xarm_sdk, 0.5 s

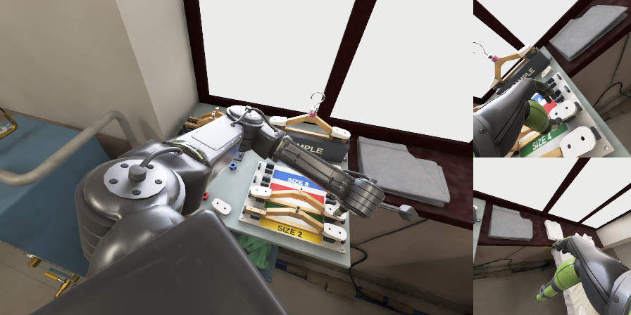R 579 -115 399, 0 0 -100, 100 0 0, 96, tips 15 -12 123, 21 106 124, 4 106 125, -13 107 122, -28 104 102. L 502 142 76, 0 1 -100, -85 -53 -1, 40, tips 14 -19 124, 24 -75 125, 6 -74 125, -10 -43 56, -22 -41 51. Base. Head 54 48. Camera 71 64 641, 39 54 -74, 81 -59 0
right.set_servo_cartesian([579.2, -114.7, 398.6, -179.9, 0.0, 90.0])
right.set_gripper_position(850)
right.move_thumb(14.9, -12.0, 123.1)
right.move_index(21.1, 105.6, 124.2)
right.move_middle(3.9, 106.3, 125.3)
right.move_ring(-12.5, 106.7, 121.6)
right.move_little(-28.2, 104.4, 102.2)
left.set_servo_cartesian([502.2, 142.2, 76.4, -179.7, 0.5, -58.0])
left.set_gripper_position(357)
left.move_thumb(14.5, -18.9, 124.5)
left.move_index(23.9, -74.9, 125.3)
left.move_middle(6.4, -73.5, 125.3)
left.move_ring(-10.0, -43.0, 56.0)
left.move_little(-21.8, -41.5, 51.2)
base.move(0.0, 0.0, 0.0)
head.move(54.1, 47.8)

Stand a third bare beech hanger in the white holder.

right.set_servo_cartesian([578.7, -113.5, 399.0, -179.8, 0.1, 90.0])
left.set_servo_cartesian([484.4, 264.8, 138.1, -179.6, 0.4, -57.3])
left.set_gripper_position(362)
left.move_thumb(14.6, -18.8, 124.4)
left.move_index(23.8, -74.6, 125.2)
left.move_middle(6.4, -74.4, 125.2)
left.move_ring(-9.9, -40.6, 63.9)
left.move_little(-20.9, -39.6, 57.9)
base.move(0.2, 0.0, 0.0)
